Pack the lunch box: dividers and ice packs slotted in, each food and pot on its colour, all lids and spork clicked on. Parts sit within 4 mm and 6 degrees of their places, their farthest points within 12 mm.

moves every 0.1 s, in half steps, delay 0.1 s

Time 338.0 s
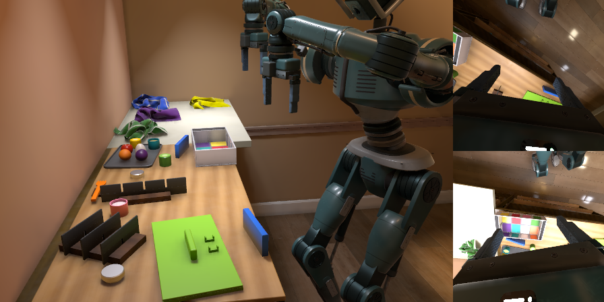C519 R522548597500600499546499411110e550499667 L533561509500600500546500411110e583523456

hold
B501500498
B502501491
B504503482
B507505472
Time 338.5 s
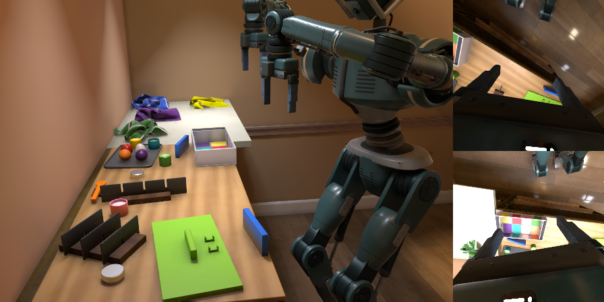C519 R522548599500600499544499410110e552499668 L532561511500600500544500410110e580523456

B509506463
B511507455
B513507448
B515508441
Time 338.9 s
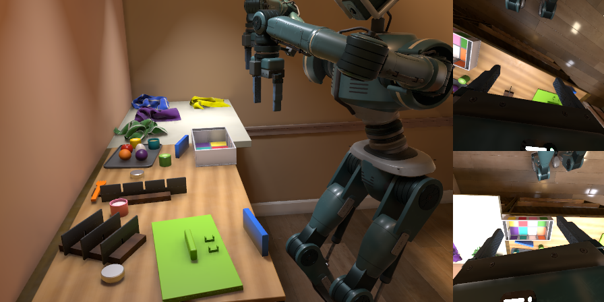C519 R525548608500600499530499404110e562499672 L521561520500600500530500405110e563523458

B517509435
B518510429
B519511425
B520511421
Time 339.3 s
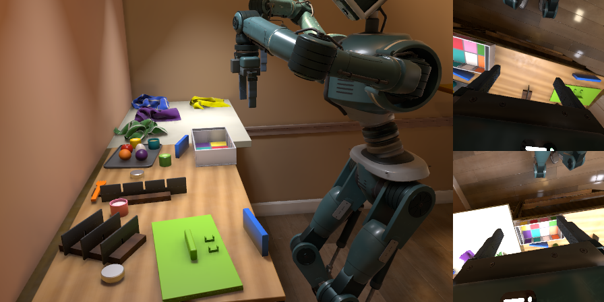C519 R530548619500600499511499401110e580499675 L509561533501600500512500401110e537523465

B521512419
B521512417
B521512416
B521511417
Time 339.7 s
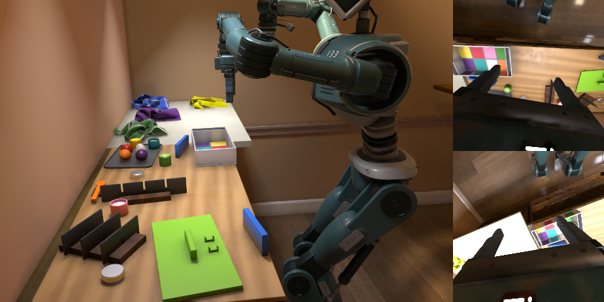C519 R539548632499600499487499401110e602499673 L499561553501600500487500401110e509523480

B521511419
B520511422
B519510425
B517510430
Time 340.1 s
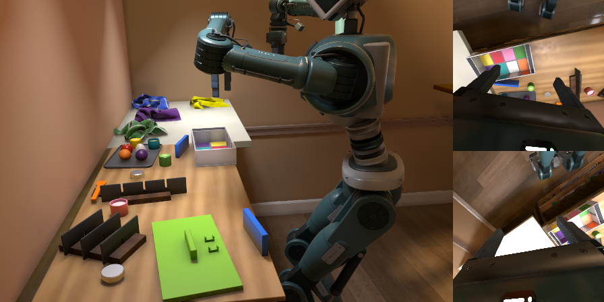C519 R553548642499600499462499408110e622499667 L493561576500600500462500407110e486523501

B516509435
B514508442
B513507449
B511507457
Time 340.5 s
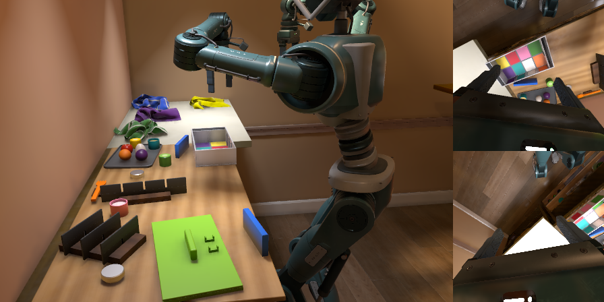C519 R562548647499600499447499415110e636499659 L493561592500600500447500415110e473523520

B509506465
B506504474
B504502483
B502501492
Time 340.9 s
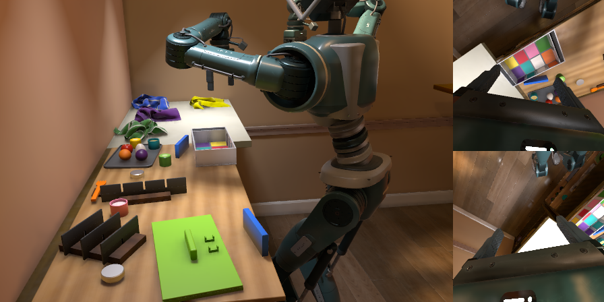C519 R567548648499600500441499419110e641499655 L493561598500600500442500419110e468523530

hold
hold
hold
hold
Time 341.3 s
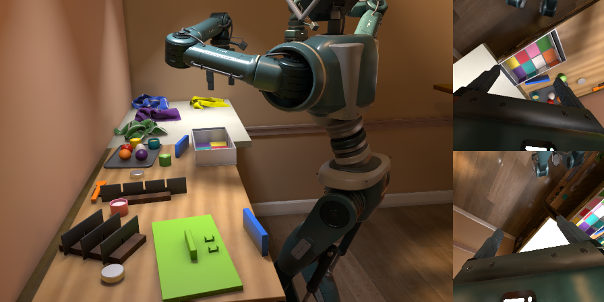C519 R567548648499600500441499419110e642499655 L493561599500600500441500419110e468523530

hold
L494504490500498500460e497490485
L487510474500494500460e494484467
L474518453500488500460e487494442
L461524431500482500460
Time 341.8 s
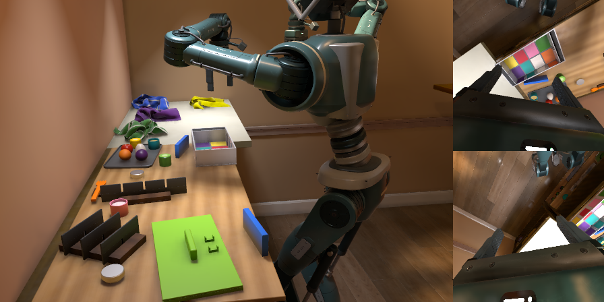C519 R567548648499600500441499419110e642499655 L491562595500600500444500417096e466521523

L453530418500480500460
L449534411500478500460
L450534409500476500460
L450534409500476500460
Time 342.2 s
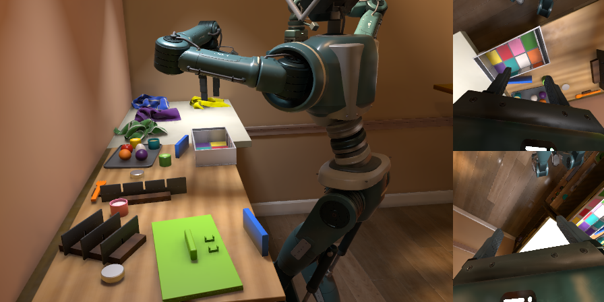C519 R567548648499600500441499419110e642499655 L481569577500600500457500410060e463527503

L450534409498478499465
L450534409498478499500e518520400
L448534410499478502500
L448532410499478502500
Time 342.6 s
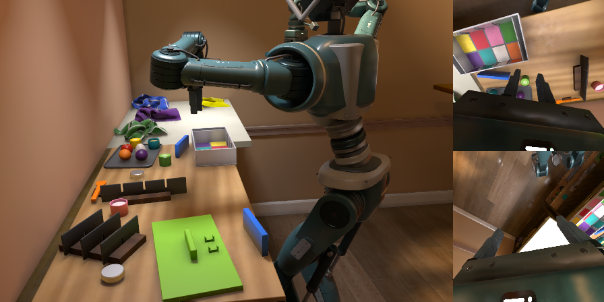C519 R567548648499600500441499419110e642499655 L469577555500600500476500403020e466532481

L450532409500476500500
L450534409500476500500
L448534410500478500500
L448534410500478500500
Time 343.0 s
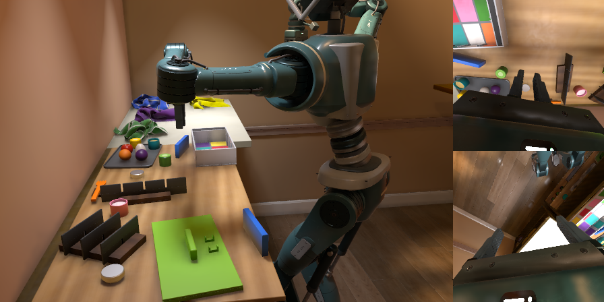C519 R567548648499600500441499419110e642499655 L458585536500600501492501400020e475537463

L448534410500476500500
L449534411499476502500
L449534408497478501500
L449534411500478500500
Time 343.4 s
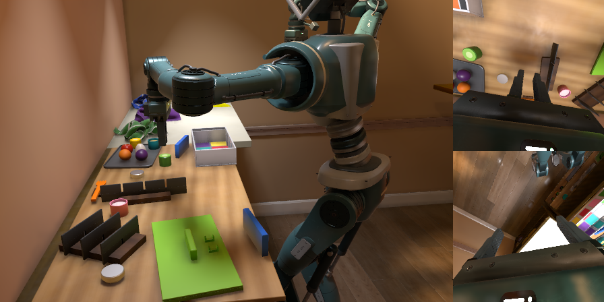C519 R567548648499600500441499419110e642499655 L448591519500600500508500400020e484540451

L455542421500480500500
L463548435500484500500
L478542462500490500500
L491532483499494502500
